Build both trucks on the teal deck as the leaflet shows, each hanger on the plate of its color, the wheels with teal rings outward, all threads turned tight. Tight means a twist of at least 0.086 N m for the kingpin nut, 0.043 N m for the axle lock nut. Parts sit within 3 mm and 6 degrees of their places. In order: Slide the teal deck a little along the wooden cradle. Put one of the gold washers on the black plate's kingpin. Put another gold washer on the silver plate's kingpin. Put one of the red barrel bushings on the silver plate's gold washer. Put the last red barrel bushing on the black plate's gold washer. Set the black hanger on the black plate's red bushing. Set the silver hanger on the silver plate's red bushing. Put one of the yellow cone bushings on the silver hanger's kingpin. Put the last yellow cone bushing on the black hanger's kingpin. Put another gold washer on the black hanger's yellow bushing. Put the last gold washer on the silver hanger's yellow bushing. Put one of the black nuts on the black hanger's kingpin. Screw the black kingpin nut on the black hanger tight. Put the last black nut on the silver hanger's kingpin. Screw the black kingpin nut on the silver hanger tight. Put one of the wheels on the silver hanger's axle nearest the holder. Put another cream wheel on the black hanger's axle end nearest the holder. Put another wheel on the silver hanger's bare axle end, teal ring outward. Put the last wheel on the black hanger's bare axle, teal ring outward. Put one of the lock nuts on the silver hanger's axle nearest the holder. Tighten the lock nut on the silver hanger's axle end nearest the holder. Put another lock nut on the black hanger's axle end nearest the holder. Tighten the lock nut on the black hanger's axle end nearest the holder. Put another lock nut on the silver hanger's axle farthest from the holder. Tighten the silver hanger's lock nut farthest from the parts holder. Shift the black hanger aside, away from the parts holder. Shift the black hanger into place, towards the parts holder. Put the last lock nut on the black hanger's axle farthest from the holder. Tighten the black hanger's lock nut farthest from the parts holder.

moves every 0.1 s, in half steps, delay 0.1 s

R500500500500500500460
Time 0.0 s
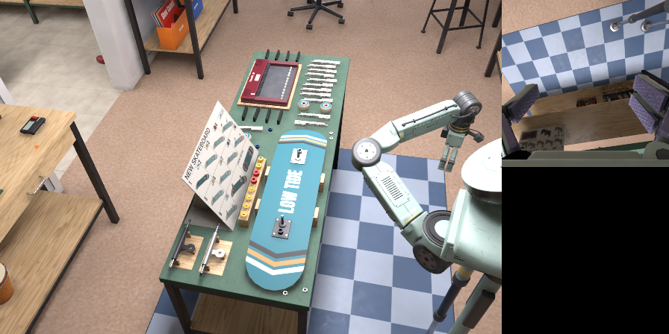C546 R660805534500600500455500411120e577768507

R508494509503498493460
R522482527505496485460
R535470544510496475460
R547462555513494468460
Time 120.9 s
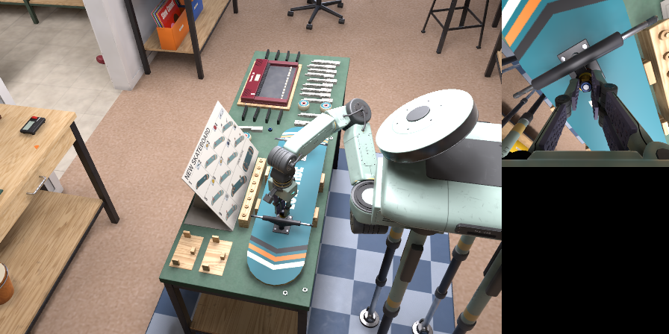C546 R508810487500600500434500575017e573761549

R498500501501608502500e494512506
R498500501501610502500e494510506
R498500501500610500500e498502501
R498500501500612500500e502496499
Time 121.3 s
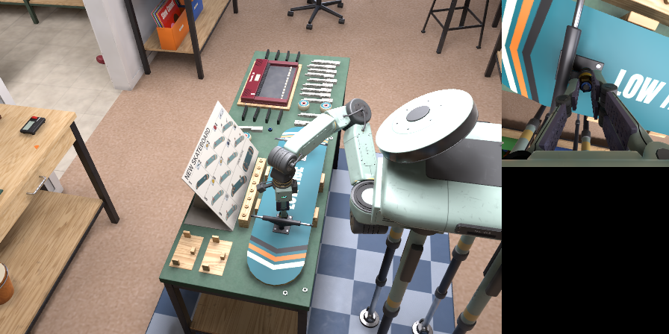C546 R508810487500600500506500600017e573761549

R500500500500610500500e500500500
R501500502500608500500e498504501
R501500502500608500500e502498499
R501500502500612500500e503496498
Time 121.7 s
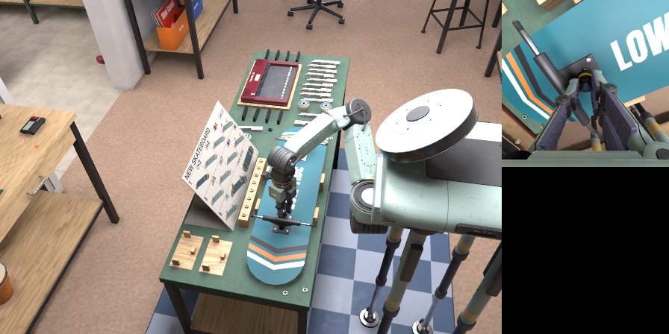C546 R508810487500600500574500567017e573761549

R501500502500610500500e500500500
R501500502500608500500e505492497
R500500500499596498510e503494498
R500498500500524500506e486522509
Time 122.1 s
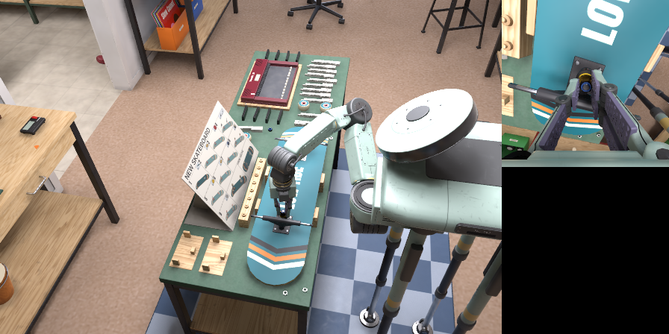C546 R508810488499600500600501495017e574760549

R500496500500442500500
R500498500500400500500
R500498500500392500500e474538512
R499498498500390500500e488512503
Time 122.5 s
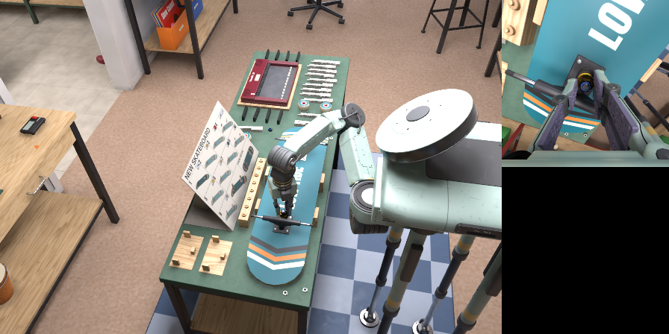C546 R508810488500600500594500533023e569768552

R500496500502392499500e496500500
R502498499502390499500e496502500
R500498500501390502500e502498499
R500500500500388500500e507494500
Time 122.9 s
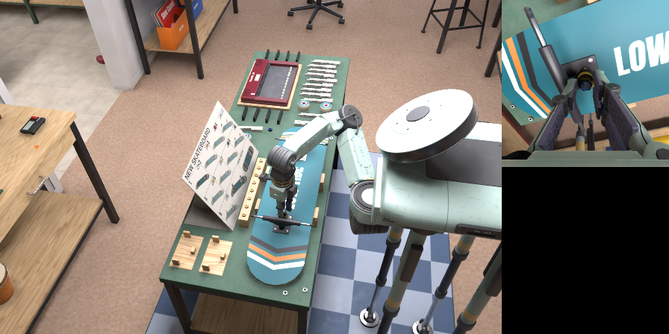C546 R508809487500600500544500590023e567770552

R500500500500390500500e503500501
R500502500500390500500e498504501
R500502500500392500500e501500502
R502504499500390500500e504496500
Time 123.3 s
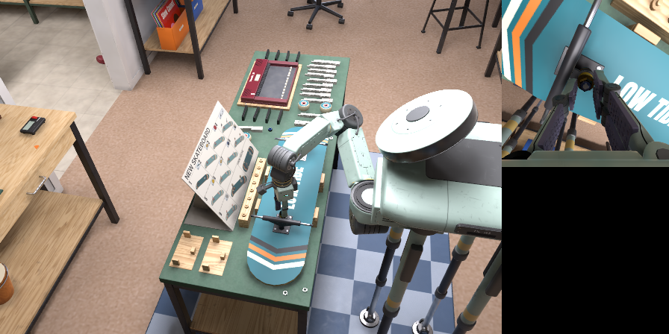C546 R508809487500600500467500594023e567770552

R502504499500390500500e501504502
R500504500500390500500e498506501
R500502500500396500500e504496500
R501502502500434500500e508490497
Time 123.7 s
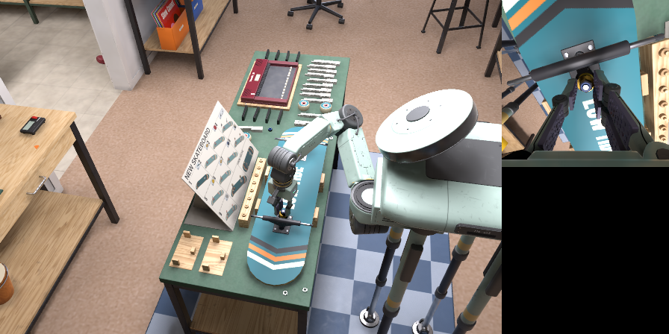C546 R508810487500600500410500544023e567770552

R501500502500474500500
hold
hold
R499500498501544502489
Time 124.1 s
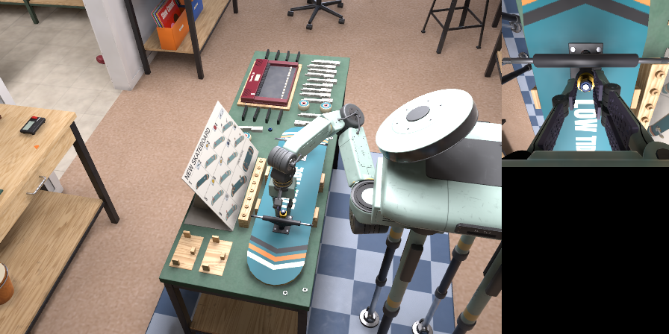C546 R508810488500600500403500525023e568769552

R499500498501586502500
R500500500500608500500e530448481
R500500500498610501500e519472488
R500500500498608501500e503498498
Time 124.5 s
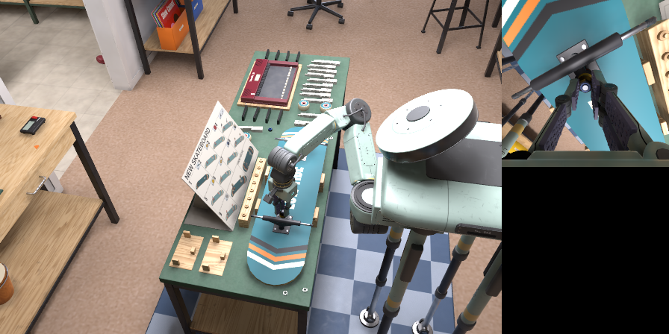C546 R508810487500600500434499575017e573761549

R500500500500608500494e495508503
R500500500499608498500e492508503
R500500500497610499500e498504501
R499500498498610501500e502498499
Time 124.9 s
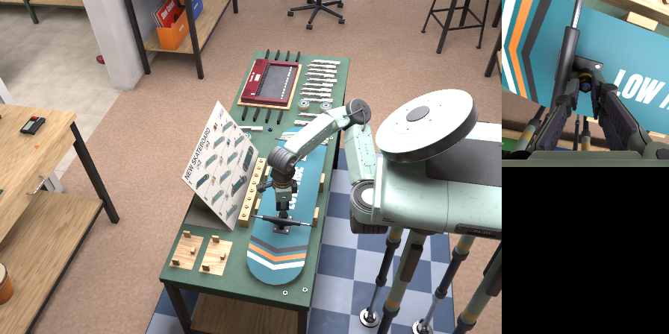C546 R508810488500600500505500600017e573761549

R499500498500610500500e502496499
R499500498500610500500e498502501
R499500498500610500500e497504502
R499500498498610501500e500500500
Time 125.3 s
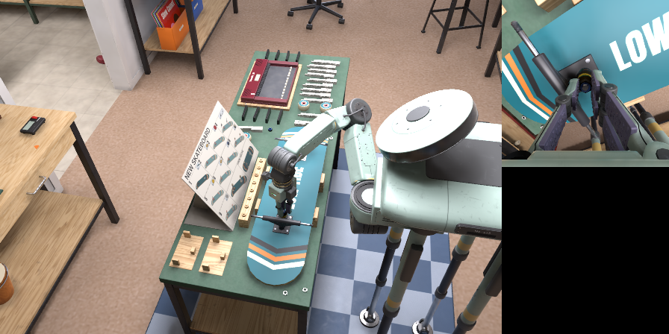C546 R508810488500600500575500567017e573761549

R499500498498608501500e503494498
R499500498498610501500e505492497
R499500498498594501510e507492496
R499498498500524500506
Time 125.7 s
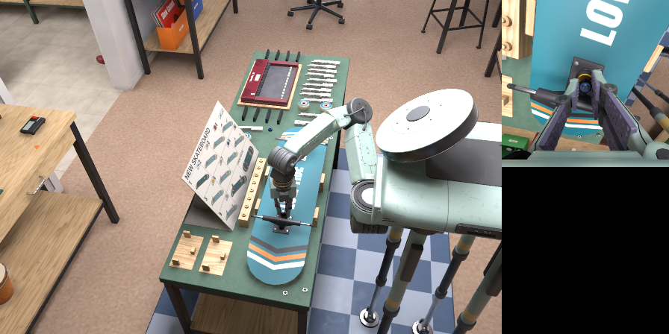C546 R508810488500600500600500496017e574760549

R497498499500444500500e471546518
R497498499500400500500
R500498500500390500500e469552518
R502496499500388500500e485524507
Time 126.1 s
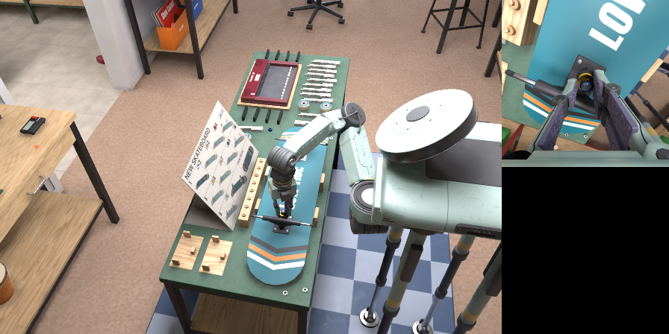C546 R508810487500600500594500533023e569767551

R500496500500392500500e496506500
R500498500500390500500e499498498
R500500500500392500500e502496499
R502500499500390500500e499498498
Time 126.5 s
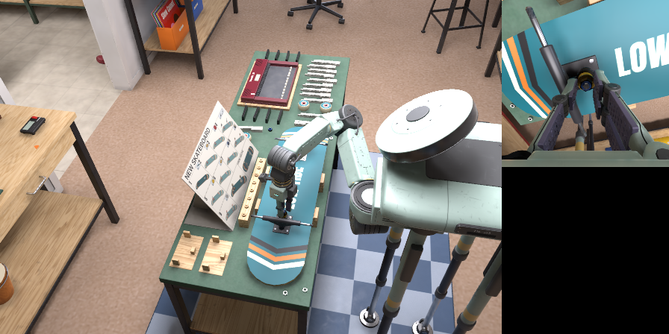C546 R508809487500600500543500590023e567770552

R500500500501390502500e500502500
R500502500501390502500e502498499
R500502500502392499500e502494499
R500504500502388499500e500498500
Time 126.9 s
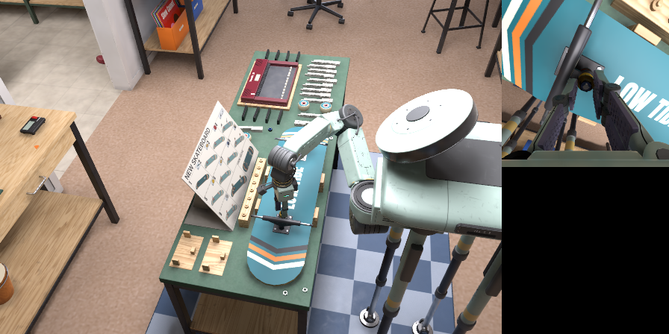C546 R508809487499600500467500595023e568770552

R500504500500390500500e497504499
R501504502500390500500e503502501
R501502502500398500500e503500501
R500502500500432500500
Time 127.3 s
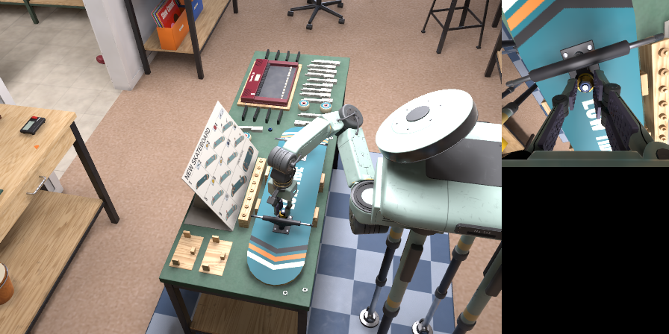C546 R508810488500600500410500544023e567770552

R500500500500474500500e500500500
R500500500
hold
R500500500500508500489
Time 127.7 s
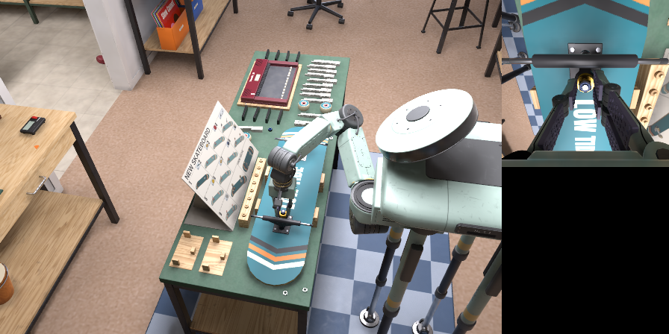C546 R508810488500600500403500525023e568770552

R502500499500544500500
R503500501500584500500
R503500501500604500500
R500500500500610500500e524462485
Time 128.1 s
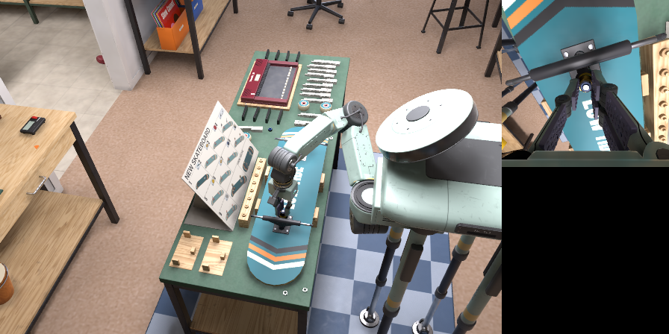C546 R508810487500600500420500560017e571765551

R500500500500612500500e505494497
R500500500500610500495e494512506
R500500500500608500500e494510506
R500500500500610500500e498500501
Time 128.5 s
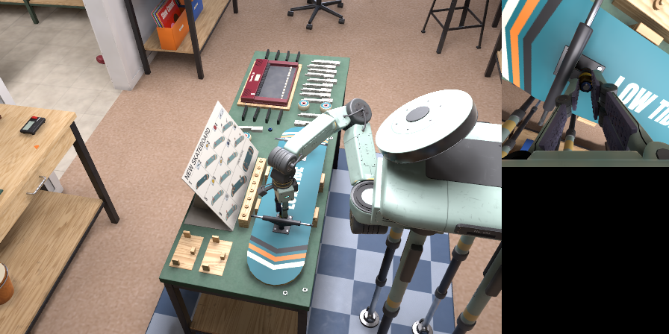C546 R508810487500600500486500599017e573761549

R500500500500610500500e502496499
R500500500500610500500e501502502
R501500502500608500500e501504502
R501500502500610500500e503498501
